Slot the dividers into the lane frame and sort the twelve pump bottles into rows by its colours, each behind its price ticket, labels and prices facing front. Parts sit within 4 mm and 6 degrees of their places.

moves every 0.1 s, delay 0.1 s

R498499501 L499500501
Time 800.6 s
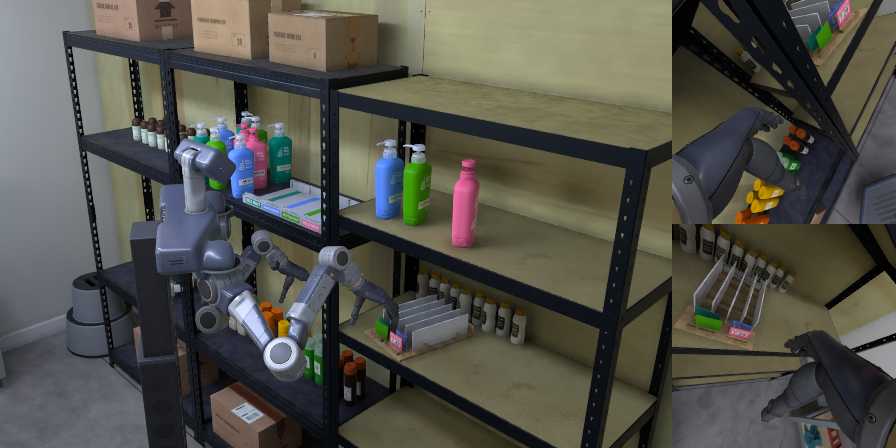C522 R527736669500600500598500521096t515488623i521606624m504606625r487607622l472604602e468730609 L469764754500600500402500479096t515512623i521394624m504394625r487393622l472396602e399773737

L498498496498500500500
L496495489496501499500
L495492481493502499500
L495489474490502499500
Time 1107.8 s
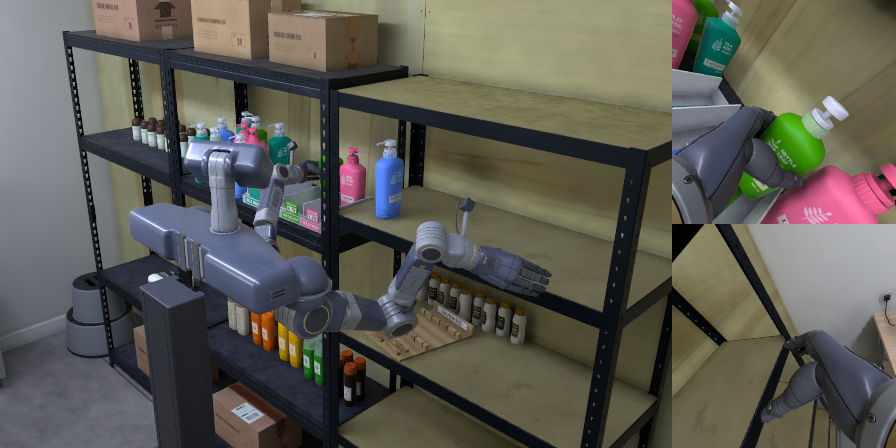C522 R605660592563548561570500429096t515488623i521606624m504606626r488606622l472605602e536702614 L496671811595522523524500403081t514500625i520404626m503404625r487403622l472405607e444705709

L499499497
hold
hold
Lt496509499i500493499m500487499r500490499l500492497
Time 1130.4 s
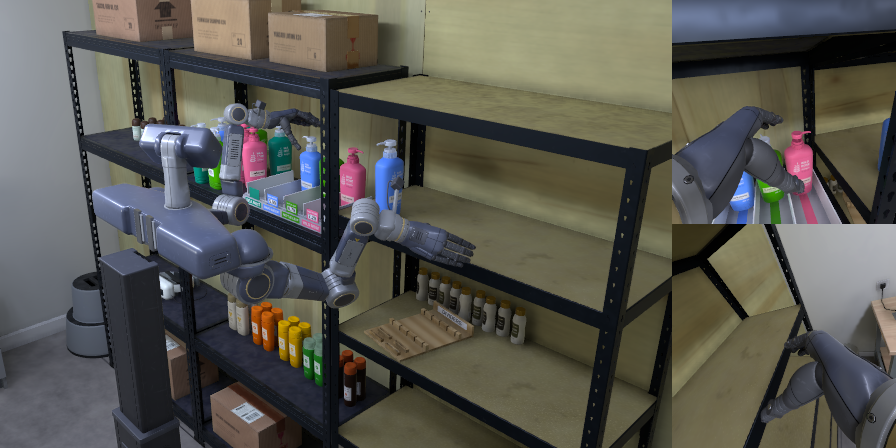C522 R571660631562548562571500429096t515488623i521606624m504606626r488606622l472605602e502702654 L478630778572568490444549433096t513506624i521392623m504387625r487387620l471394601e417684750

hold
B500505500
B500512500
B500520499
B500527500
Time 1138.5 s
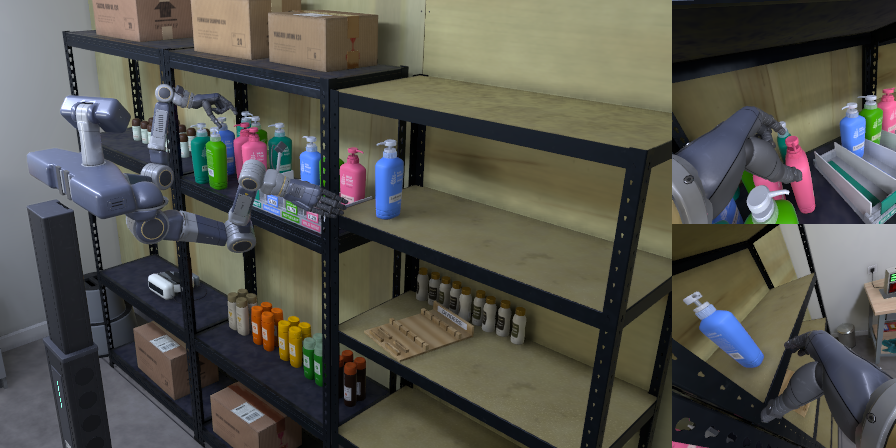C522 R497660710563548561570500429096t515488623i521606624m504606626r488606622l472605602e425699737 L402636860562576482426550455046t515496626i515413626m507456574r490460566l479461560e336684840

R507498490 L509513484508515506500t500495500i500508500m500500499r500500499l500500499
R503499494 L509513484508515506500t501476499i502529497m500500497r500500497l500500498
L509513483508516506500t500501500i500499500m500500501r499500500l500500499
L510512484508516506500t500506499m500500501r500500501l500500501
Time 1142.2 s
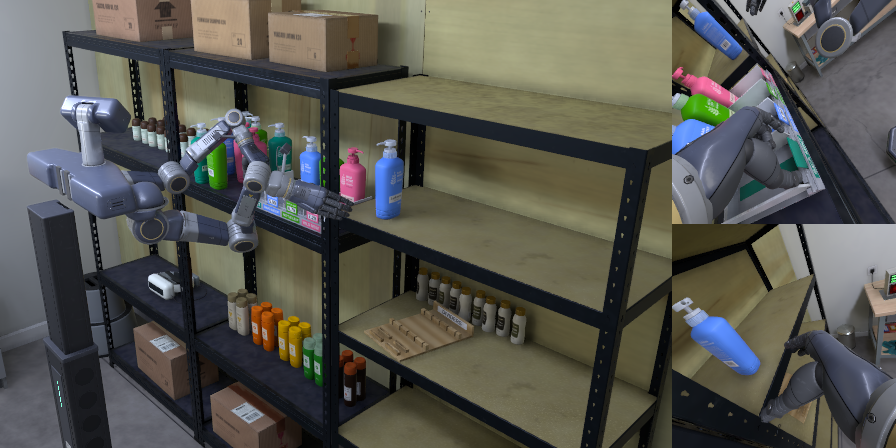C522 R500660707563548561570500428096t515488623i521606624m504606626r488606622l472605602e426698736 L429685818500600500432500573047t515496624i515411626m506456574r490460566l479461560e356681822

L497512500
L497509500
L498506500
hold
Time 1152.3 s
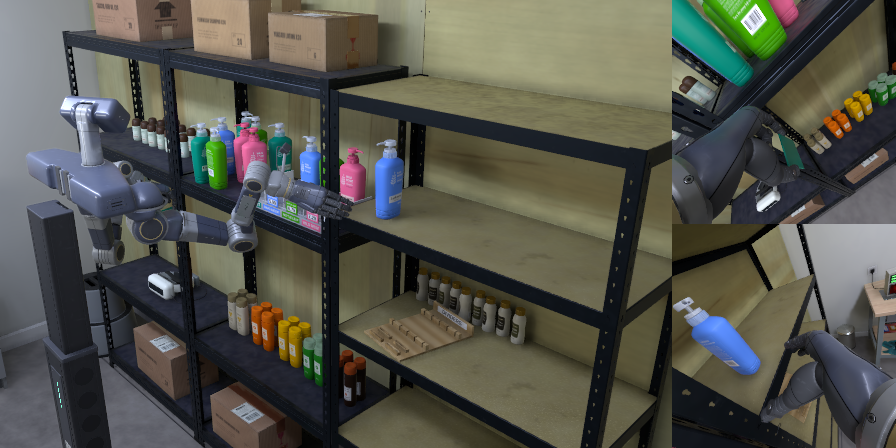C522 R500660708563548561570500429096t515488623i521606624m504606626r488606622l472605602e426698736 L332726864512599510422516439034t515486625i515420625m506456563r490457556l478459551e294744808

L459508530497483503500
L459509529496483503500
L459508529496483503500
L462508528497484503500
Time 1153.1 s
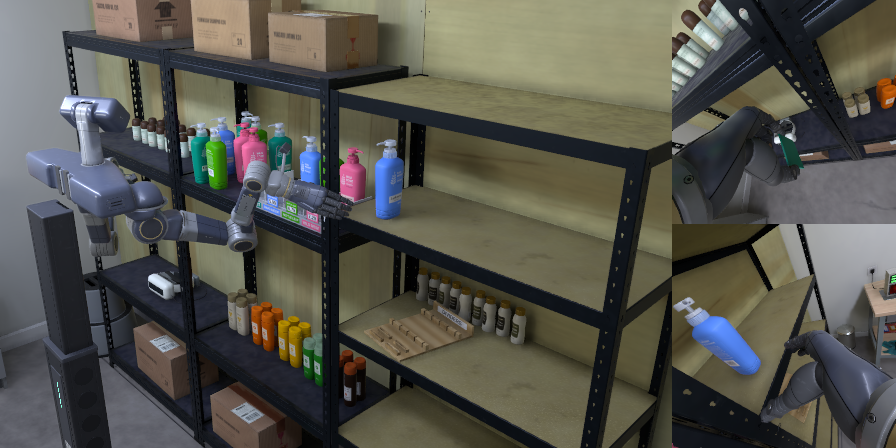C522 R499660708563548561570500428096t515488623i521606624m504606626r488606622l472605602e426698736 L299733889501600501458501409034t515486625i515420625m506456563r490457556l478459551e288739816

L486502509499494501500
L492501504
L497499500500499501500
hold
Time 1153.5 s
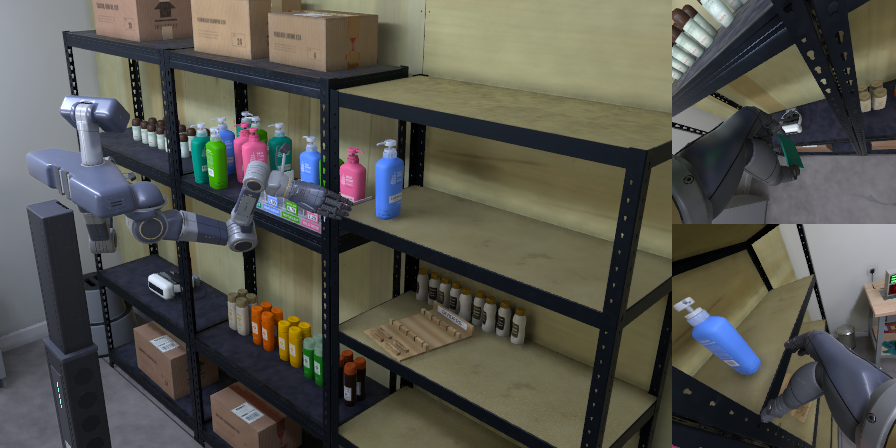C522 R499660708563548561570500428096t515488623i521606624m504606626r488606622l472605602e426698736 L294735893500600499465499406034t515486625i515420625m506456563r490457556l478459551e287739818

L500499499
hold
B500497500
B501491500
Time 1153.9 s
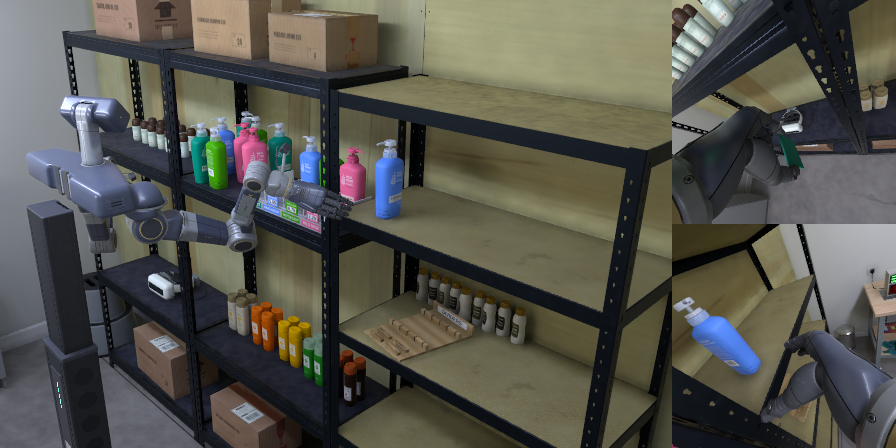C522 R499660708563548561570500428096t515488623i521606624m504606626r488606622l472605602e427698735 L294734893499600499465499406034t515486625i515420625m506456563r490457556l478459551e288739817

B501484500
B502479500
B502473500
B503467500
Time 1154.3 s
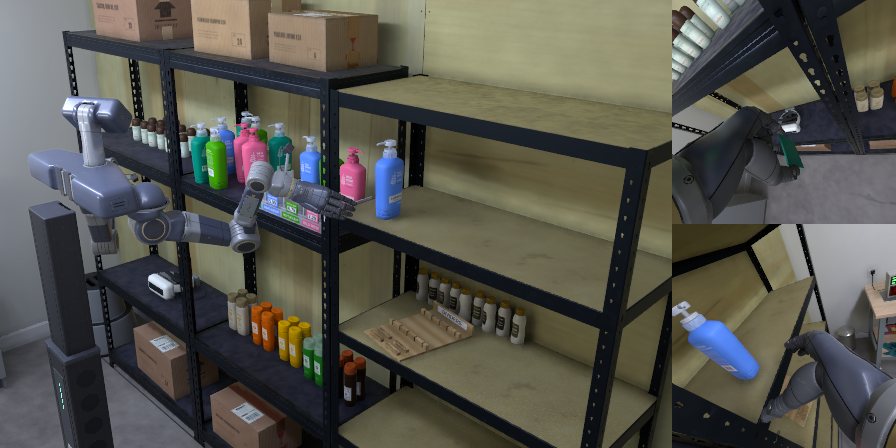C522 R505660703563548561570500428096t515488623i521606624m504606626r488606622l472605602e433698729 L299735888499600499465499406034t515486625i515420625m506456563r490457556l478459551e294739811

B503462501
B504458501
B504453501
B505449500
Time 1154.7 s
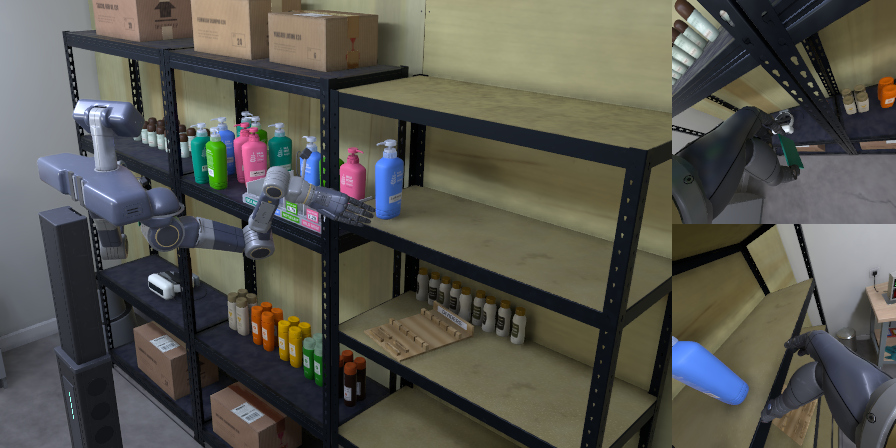C522 R518660691563548561570500429096t515488623i521606624m504606626r488606622l472605602e447698717 L312735875499600499465499406034t515486625i515420625m506456563r490457556l478459551e308739798

B505445500
B505442501
B505439501
B505437501
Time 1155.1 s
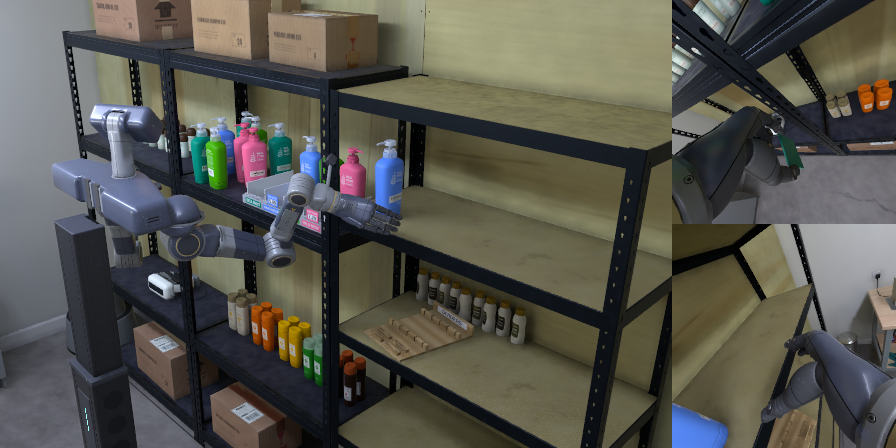C522 R537660674563548561570500429096t515488623i521606624m504606626r488606622l472605602e466698699 L330735858499600499465499406034t515486625i515420625m506456563r490457556l478459551e327739781

B505435501
B506434501
B506434500
B506434500
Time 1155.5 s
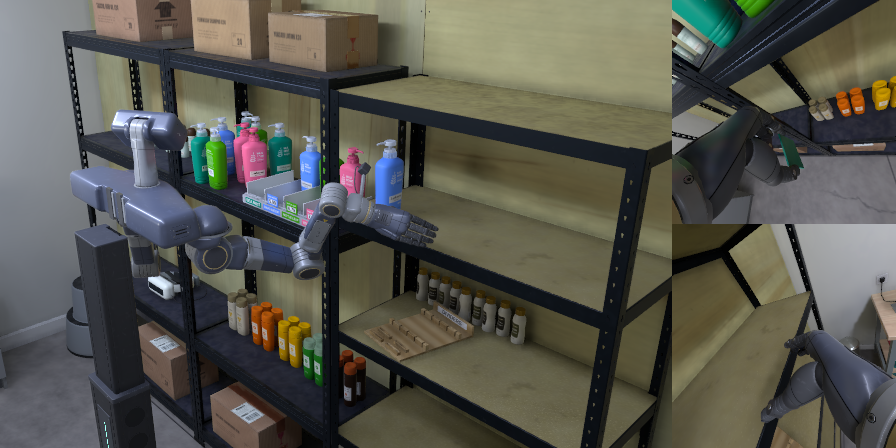C522 R558660654562548562570500429096t515488623i521606624m504606626r488606622l472605602e488698679 L351734838499600499465499406034t515486625i515420625m506456563r490457556l478459551e348739760

B506434501
B506435501
B505437501
B505439501
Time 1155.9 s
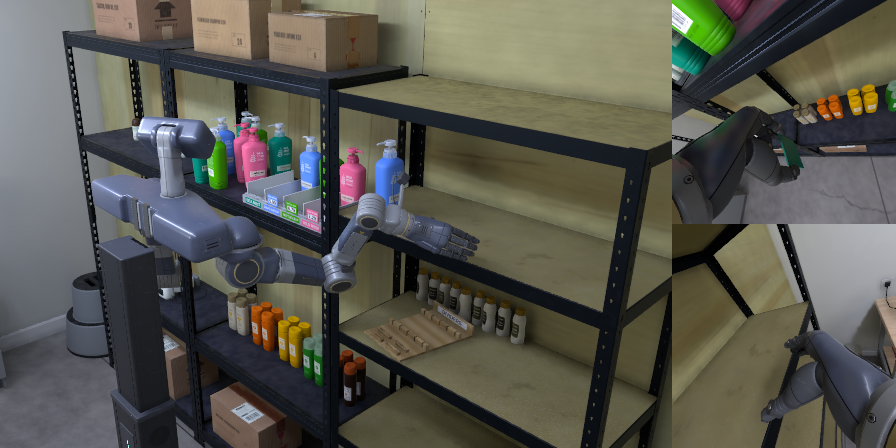C522 R580660635562548562571500429096t515488623i521606624m504606626r488606622l472605602e509698660 L373734818499600500466499406034t515486625i515420625m506456563r490457556l478459551e369739740

B505442501
B505445500
B504449500
B504453501
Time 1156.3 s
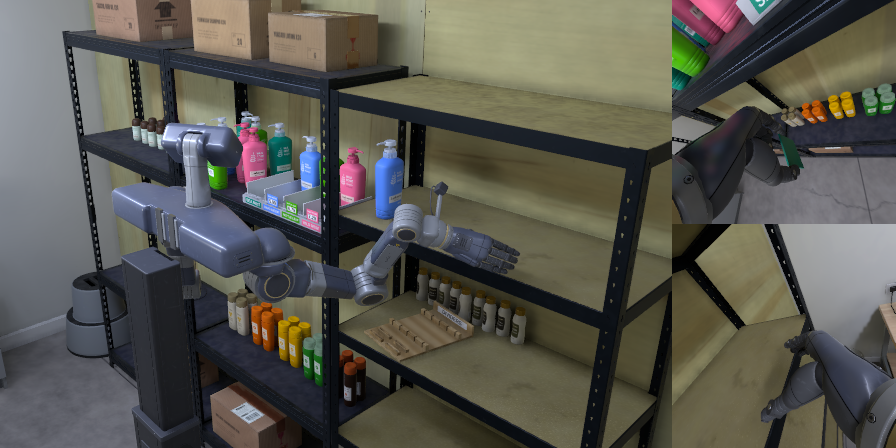C522 R599660617562548562571500429096t515488623i521606624m504606626r488606622l472605602e528698643 L392734800499600500466499406034t515486625i515420625m506456563r490457556l478459551e388739723

B504458501
B503463500
B502468500
B502473500
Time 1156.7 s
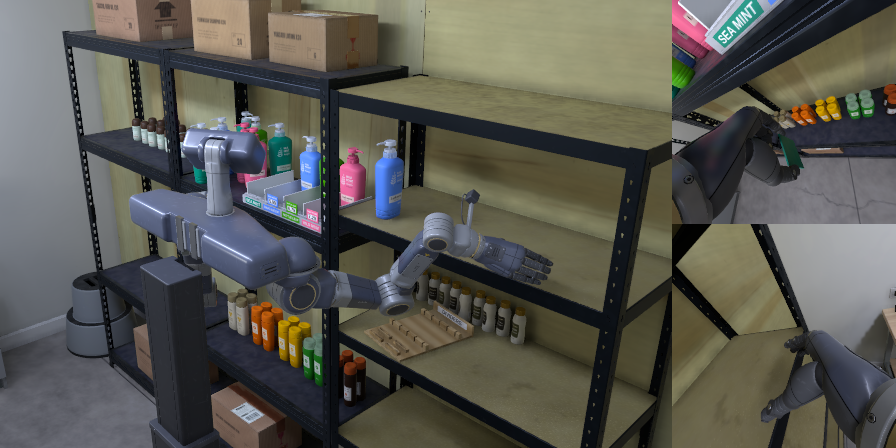C522 R613660605562548562571500429096t515488623i521606624m504606626r488606622l472605602e540698631 L405734787499600500466499406034t515486625i515420625m506456563r490457556l478459551e400739712

B502479500
B502485500
B501491501
hold
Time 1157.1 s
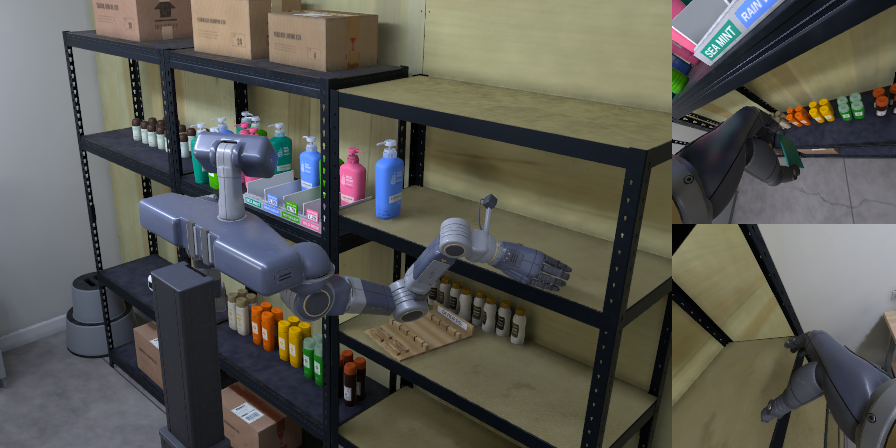C522 R619660599562548562571500429096t515488623i521606624m504606626r488606622l472605602e545698627 L411734781499600500466499406034t515486625i515420625m506456563r490457556l478459551e405739707

hold
hold
hold
hold
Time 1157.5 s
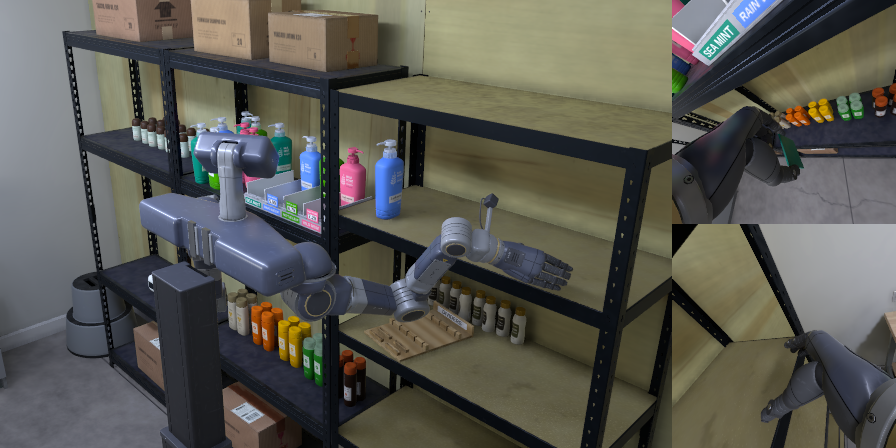C522 R618660600562548562571500429096t515488623i521606624m504606626r488606622l472605602e545698627 L410735782499600499466499406034t515486625i515420625m506456563r490457556l478459551e405739707

hold
L501491502501497500500
L501482507501493500500
L501475511501490500500
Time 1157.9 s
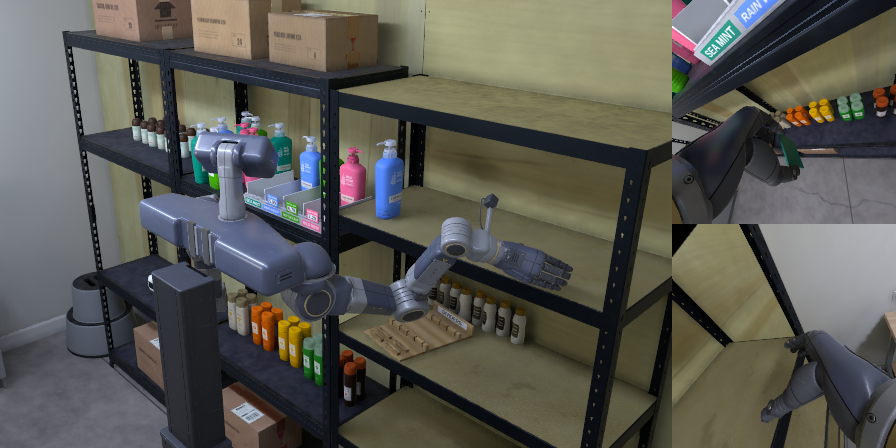C522 R619660599562548562571500429096t515488623i521606624m504606626r488606622l472605602e545698627 L411732783499600500469500405034t515486625i515420625m506456563r490457556l478459551e406737709

L501469515501488501500
L502462518501486501500
L503457519502484501500
L504455520503483502500
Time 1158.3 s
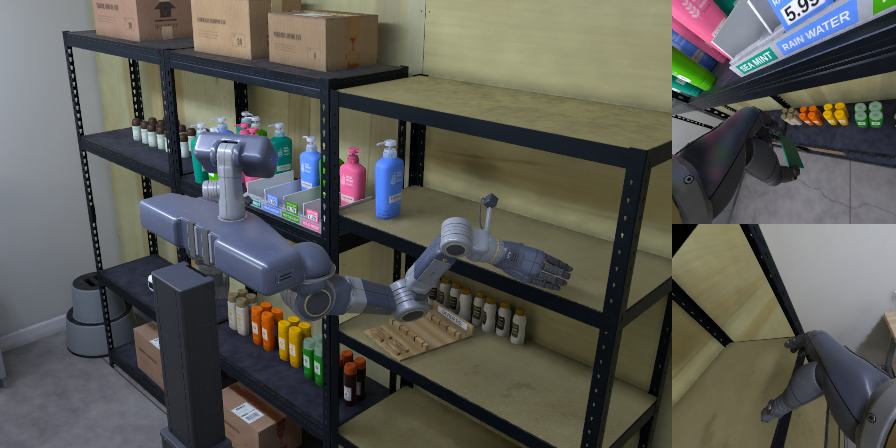C522 R619660600562548562571500429096t515488623i521606624m504606626r488606622l472605602e545698627 L412717791498600501489501401034t515486625i515420625m506456563r490457556l478459551e407727722

L504454519503483502500
L505453518505484503500
L507454516506484503500
L509458515506484502500
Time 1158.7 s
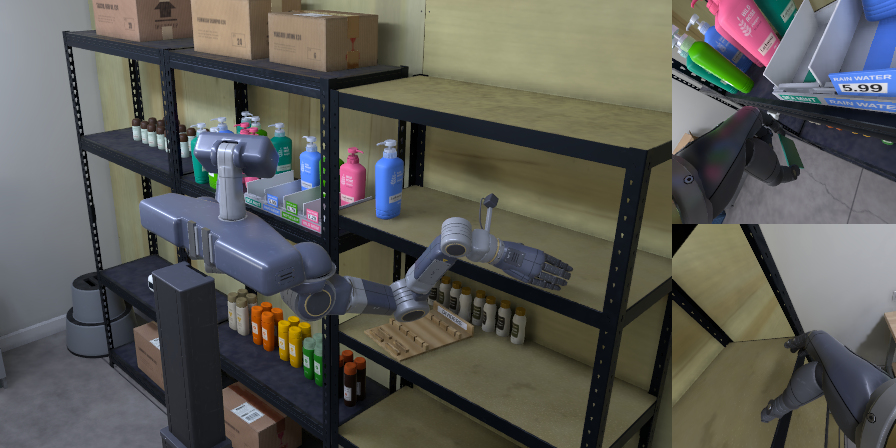C522 R619660600562548562571500429096t515488623i521606624m504606626r488606622l472605602e545698627 L414697800494600506515507401034t515486625i515420625m506456563r490457556l478459551e411711733

L511462515506484501500
L512470515503484500500
L513478515500484498500
L513486516498484496500
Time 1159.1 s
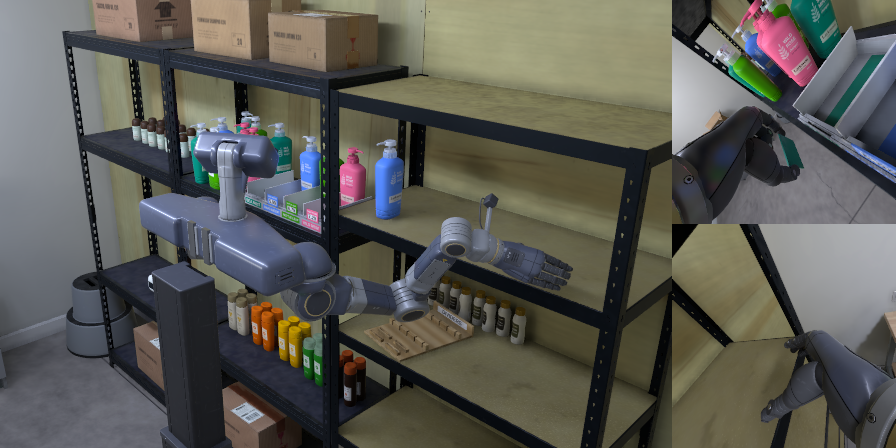C522 R619660600562548562571500429096t515488623i521606624m504606626r488606622l472605602e545698627 L420682807491599509539512409034t515486625i515420625m506456563r490457556l478459551e418697739

L512491515497484495500
L511494514497485495500
L510496512498487495500
L509498509498489495500
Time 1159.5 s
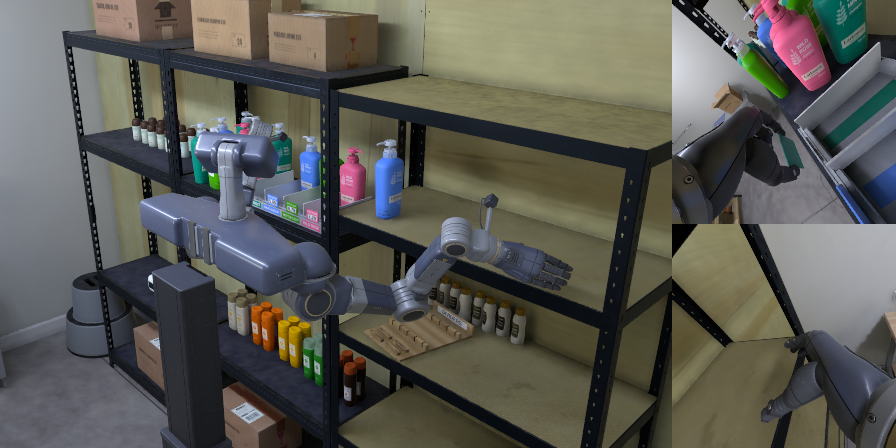C522 R619660600562548562571500429096t515488623i521606624m504606626r488606622l472605602e545698627 L426678814497600503560504420034t515486625i515420625m506456563r490457556l478459551e425684741

L507501507498491496500
L504507504499494498500
L502511501
L500507500500499500500
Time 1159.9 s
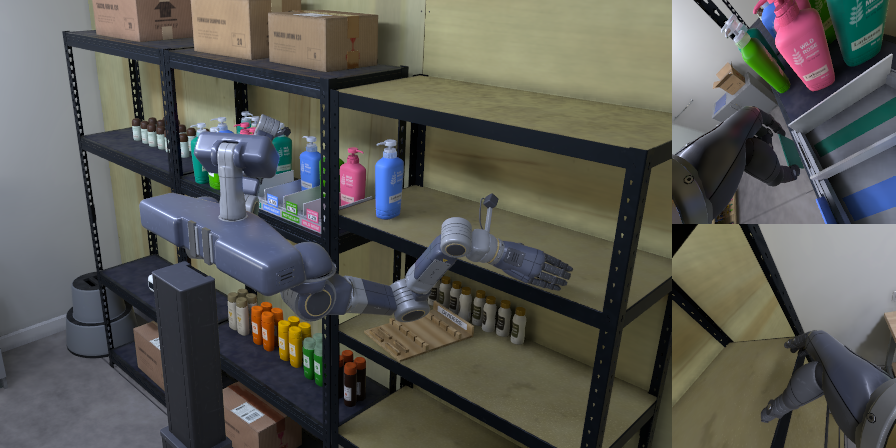C522 R619660600562548562571500429096t515488623i521606624m504606626r488606622l472605602e545698627 L429680817501600500569499428034t515486625i515420625m506456563r490457556l478459551e427680741

L499502499
hold
hold
hold
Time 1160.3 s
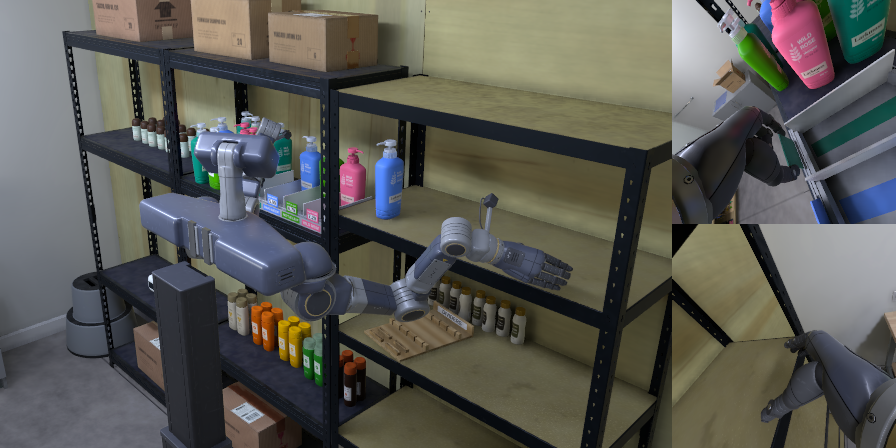C522 R619660600562548562571500429096t515488623i521606624m504606626r488606622l472605602e545698627 L429682817501600500570499428034t515486625i515420625m506456563r490457556l478459551e427680741

hold
hold
L499499498
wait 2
L499501498
L498503498
L497504499501501499500
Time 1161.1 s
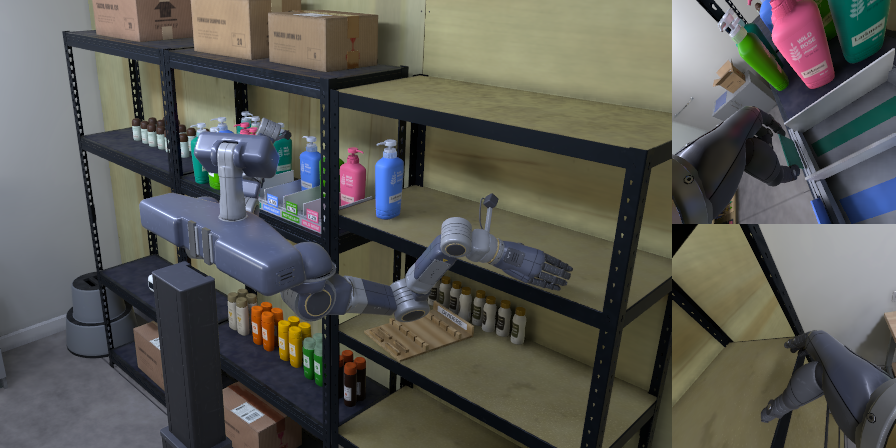C522 R619660600562548562571500429096t515488623i521606624m504606626r488606622l472605602e545698627 L429682817501600500569499428034t515486625i515420625m506456563r490457556l478459551e427681741

L497504499
L498505499
L500505499
L501504499
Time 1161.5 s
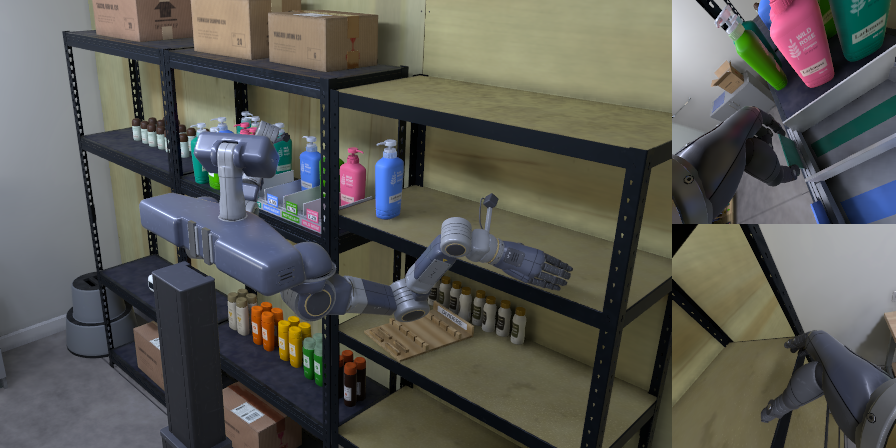C522 R619660600562548562571500429096t515488623i521606624m504606626r488606622l472605602e545698627 L428685818502600501569499428034t515486625i515420625m506456563r490457556l478459551e426684741

L501503499
L500503499
L499503498
L499502498
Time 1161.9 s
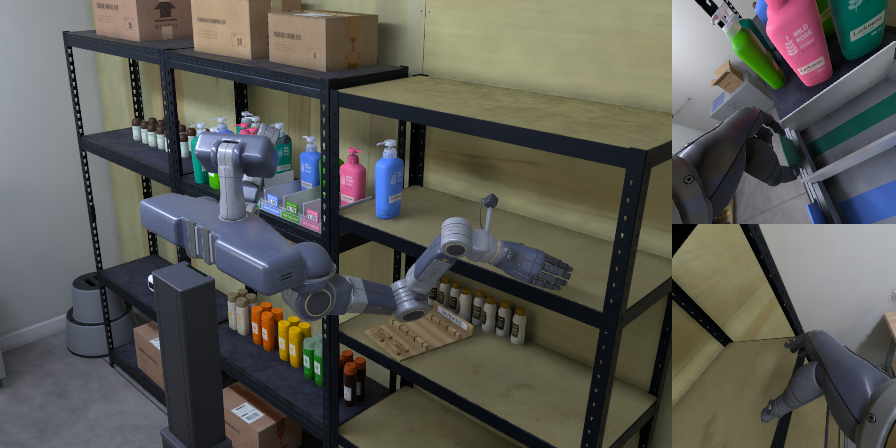C522 R619660600562548562571500429096t515488623i521606624m504606626r488606622l472605602e545698627 L429686818502600501569499427034t515486625i515420625m506456563r490457556l478459551e427685741

Lt500488499m500499499
hold
hold
L499502498
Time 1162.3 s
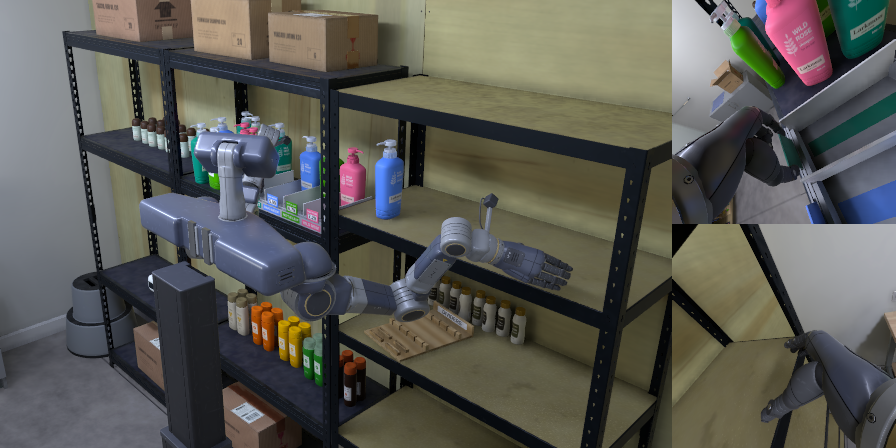C522 R619660600562548562571500429096t515488623i521606624m504606626r488606622l472605602e545698627 L429687818502600501569499427034t514486625i515420625m506455562r490457556l478459551e427686741

L499505499
L499506499
L499505498500499501500
L499503498
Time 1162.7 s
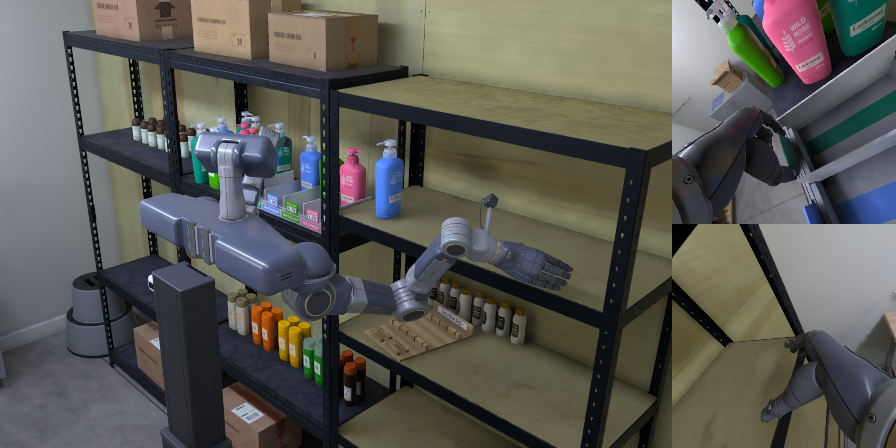C522 R619660600562548562571500429096t515488623i521606624m504606626r488606622l472605602e545698627 L428689818501600501569500428034t514486625i515420625m506455562r490457556l478459551e426688740

hold
hold
Lt500491499i501509499
Lt500497500i500503500
Lt500501500i500499500
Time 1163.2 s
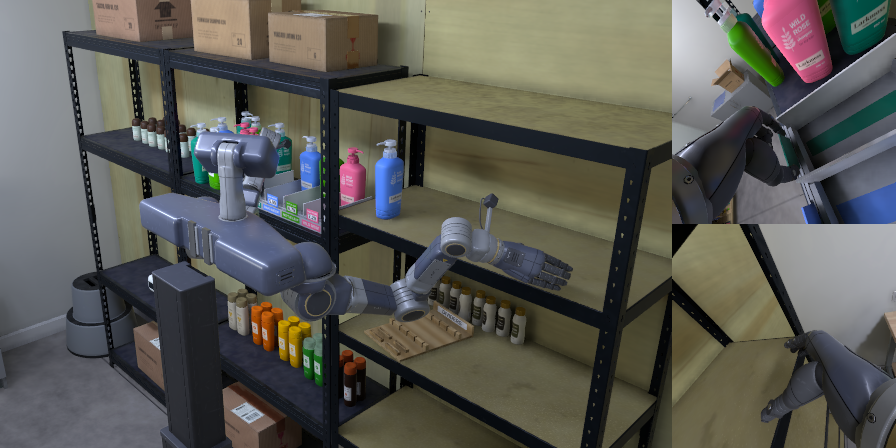C522 R619660600562548562571500429096t515488623i521606624m504606626r488606622l472605602e545698627 L428690818501600501569500428035t514487625i515419625m506455562r490457556l478459551e427688740

Lt500502500i500498500
Lt500503500i500497500
Lt500504500i500496500
Lt500505500i500496500m500501505r500502504l500501501
Lm500501506r500501503l501502505
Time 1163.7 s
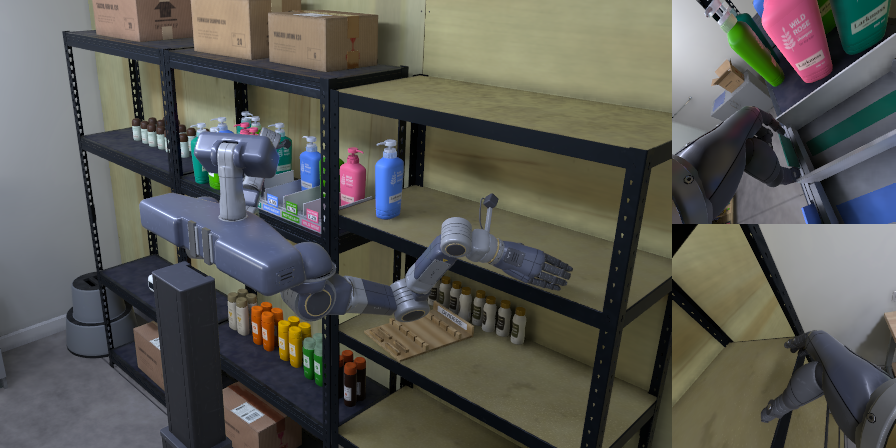C522 R619660600562548562571500429096t515488623i521606624m504606626r488606622l472605602e545698627 L428690818501600501569500428041t514491625i515415625m506455563r490457556l478459551e427688740

Lt501503500r500502507l500501504
Lm500500506r500500504
Lm500500506r500500504l500500502
Lt501501499m500501505r500500502
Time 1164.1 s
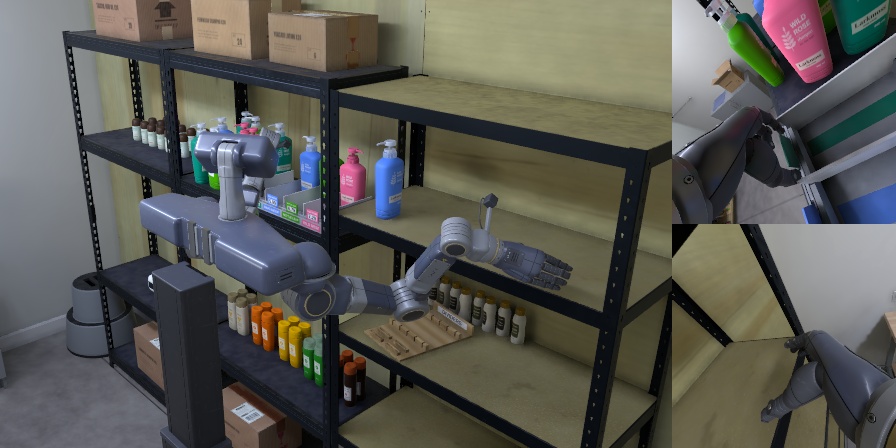C522 R619660600562548562571500429096t515488623i521606624m504606626r488606622l472605602e545698627 L428690818501600501569500428043t514493625i515414625m506456571r490459563l478460556e426688740

Lr500500502
Lt501501499l501500502
L497496496m500500501r500500502
L495492493t501501500r500501501
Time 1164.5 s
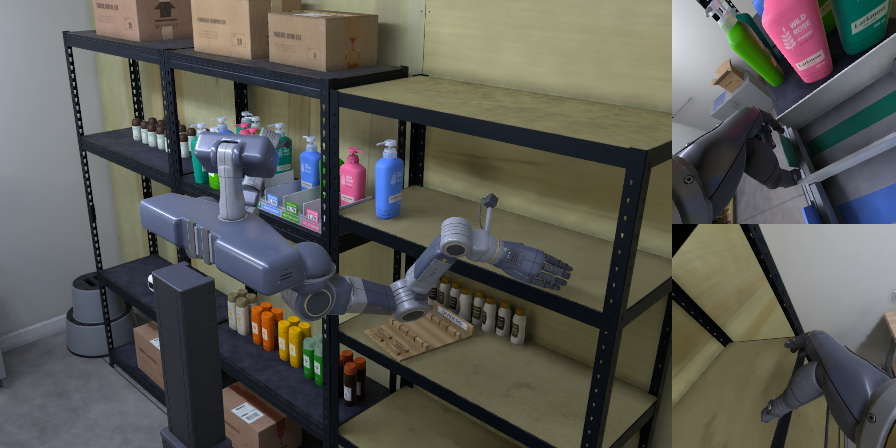C522 R619660600562548562571500429096t515488623i521606624m504606626r488606622l472605602e545698627 L428689817501600501569500428043t515493624i515414625m506457574r490459565l479460558e426688740

L495486493r500501501l500500502
L496483494t500499501
L495490494502500499500
L494500493504500497500
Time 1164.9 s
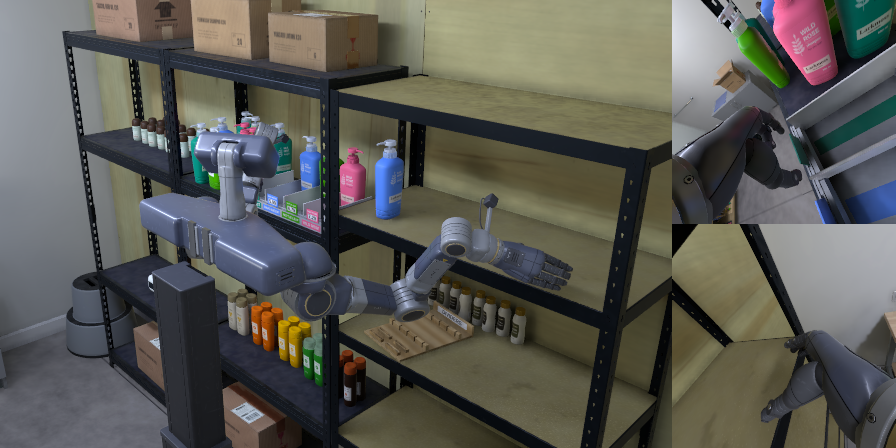C522 R619660600562548562571500429096t515488623i521606624m504606626r488606622l472605602e545698627 L426684815502600502569500428043t515493624i515414625m506457574r490460566l479461560e425686741

L492510491506501496500e490526496
L489518488508501495500
L487526484510500493500
L488532480510500490500
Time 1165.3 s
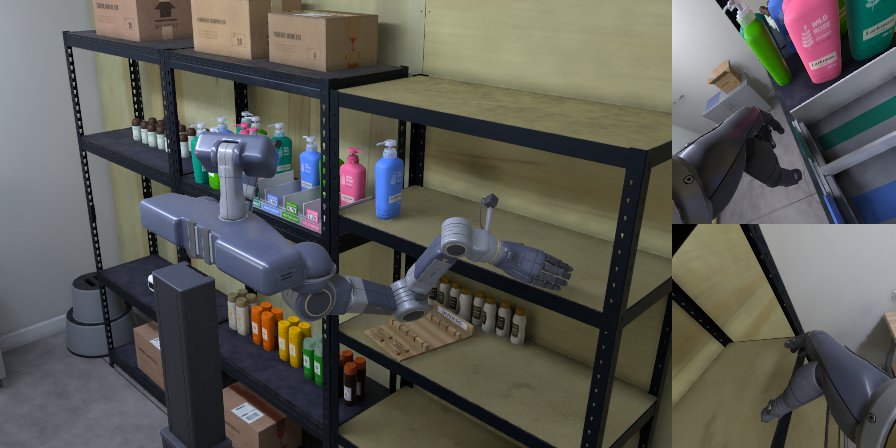C522 R619660600562548562571500429096t515488623i521606624m504606626r488606622l472605602e545698627 L422692811510598514569503428042t515493625i515414625m506457574r490460566l479460560e421703737

L492536478508500488500
L497538477505501486500
L503535479504501486500
L507531481504501488500
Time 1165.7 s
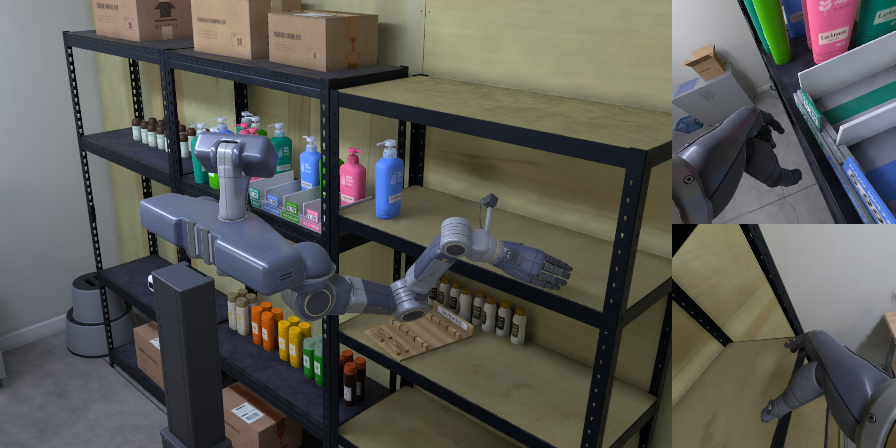C522 R619660600562548562571500429096t515488623i521606624m504606626r488606622l472605602e545698627 L422708802530592524568496427042t515493625i515414625m506457574r490460566l479460560e419723725

L507526483504501490500
L506522485503501491500
L504517488501501493500
L502512491501500495500
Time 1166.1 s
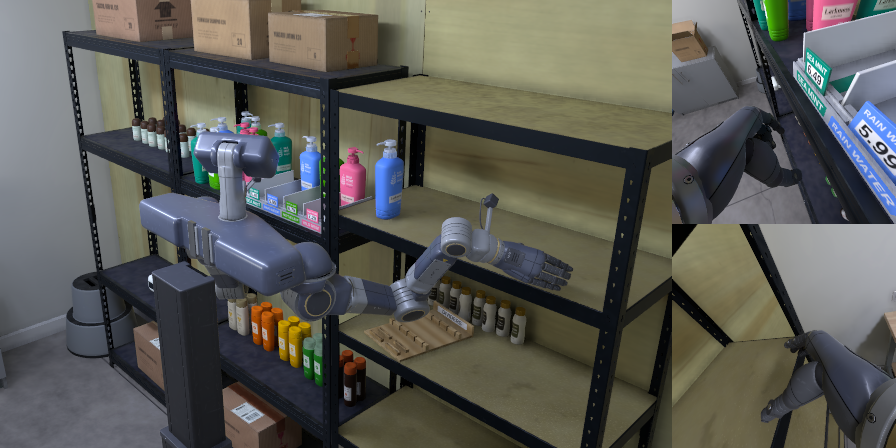C522 R619660600562548562571500429096t515488623i521606624m504606626r488606622l472605602e545698627 L425718796543586527566490426042t515493625i515414625m506457574r490460566l479460560e420733714

L501506495501500497500
hold
hold
hold
hold
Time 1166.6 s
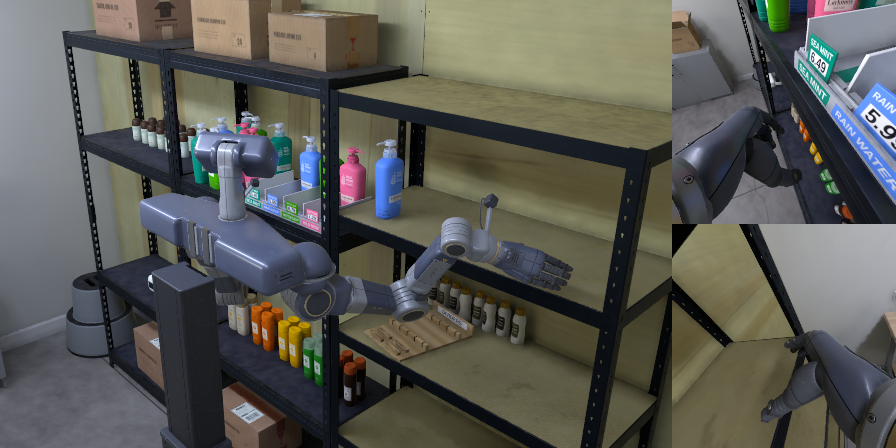C522 R619660600562548562571500429096t515488623i521606624m504606626r488606622l472605602e545698627 L426720795545585528566489426042t515493625i515414625m506457574r490460566l479460560e420735712

L498499500
hold
L499500499
hold
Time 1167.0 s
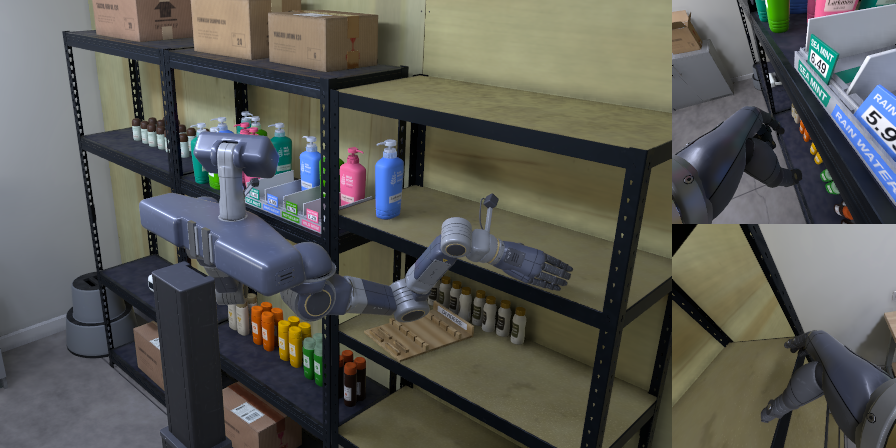C522 R619660600562548562571500429096t515488623i521606624m504606626r488606622l472605602e545698627 L425720795545585528566489426042t515493625i515414625m506457574r490460566l479460560e420735712

hold
hold
B500502500
B499506500
B499513500
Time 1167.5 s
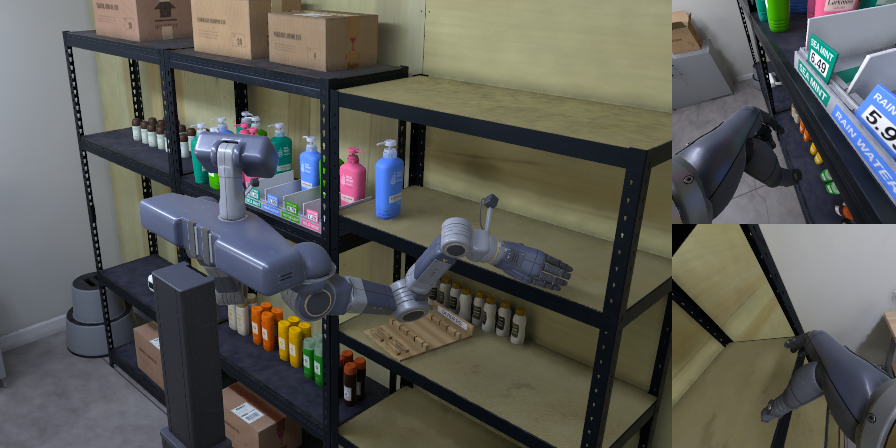C522 R619660600562548562571500429096t515488623i521606624m504606626r488606622l472605602e545698627 L425719795545585528566489426042t515493625i515414625m506457574r490460566l479460560e419735713

L497500501 B498519500
B497526500
B497532500
B496537500
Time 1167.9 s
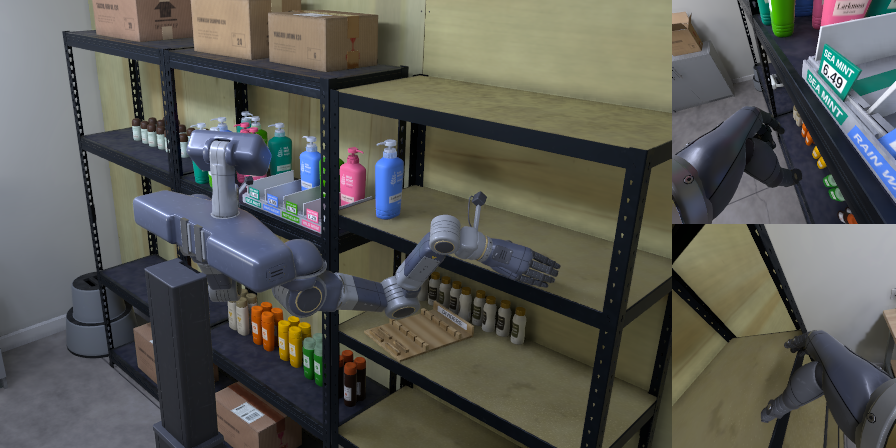C522 R610660607562548562571500429096t515488623i521606624m504606626r488606622l472605602e536698635 L417719803545585528566489426042t515493625i515414625m506457574r490460566l479460560e411735720

B495542500
B495547500
B495551500
B495555500
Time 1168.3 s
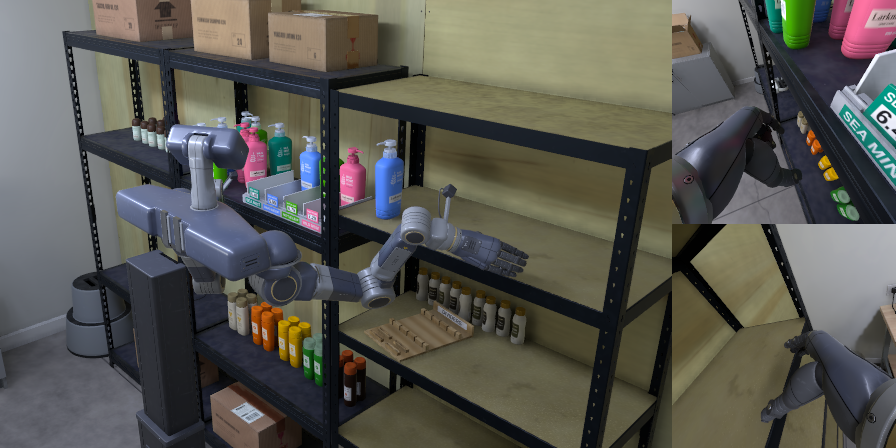C522 R595660621562548562571500429096t515488623i521606624m504606626r488606622l472605602e521698648 L401719817545585528566489426042t515493625i515414625m506457574r490460566l479460560e395735734

B494558499
B494561499
B493562500
B493563500
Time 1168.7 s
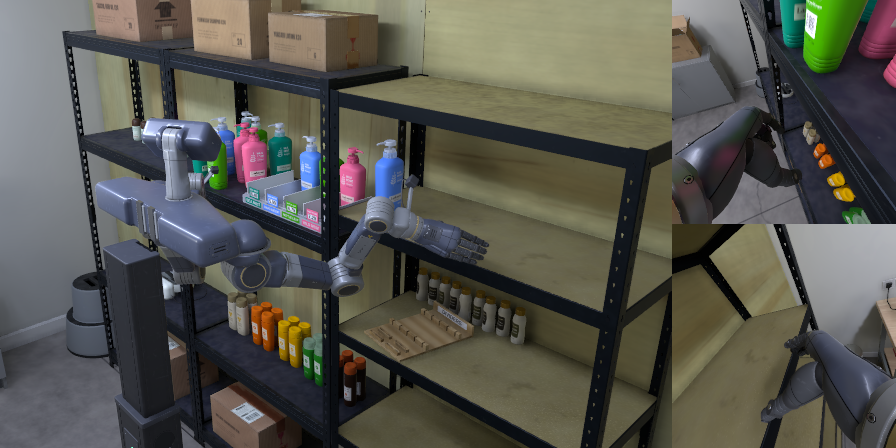C522 R574660639562548562571500429096t515488623i521606624m504606626r488606622l472605602e500698666 L381720835545585527566489426042t515493625i515414625m506457574r490460566l479460560e375735752

B493564500
B494564500
B494563500
B494562500
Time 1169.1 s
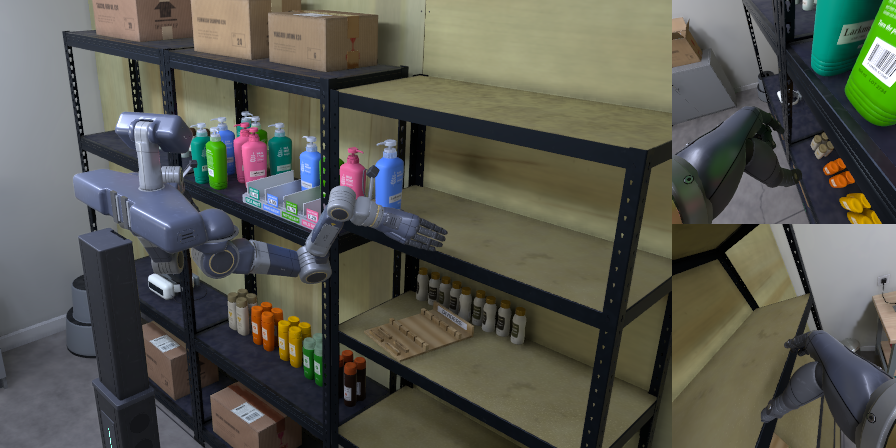C522 R552660658562548562571500429096t515488623i521606624m504606626r488606622l472605602e479698685 L359720854545585527566489426042t515493625i515414625m506457574r490460566l479460560e353735771

B494560500
B494556499
B494553499
B495549500
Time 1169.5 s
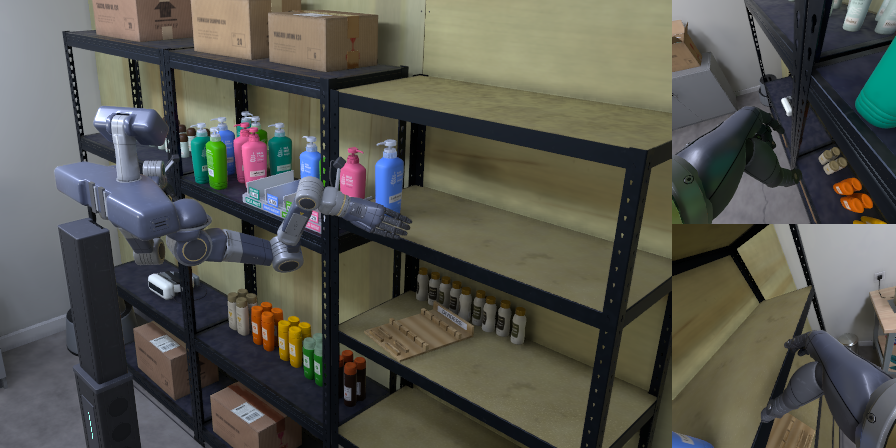C522 R532660676562548562571500429096t515488623i521606624m504606626r488606622l472605602e459698702 L340720872545585527566489426042t515493625i515414625m506457574r490460566l479460560e334735788

B495545500
B496539500
B497534500
L501499497500500500500 B497528500
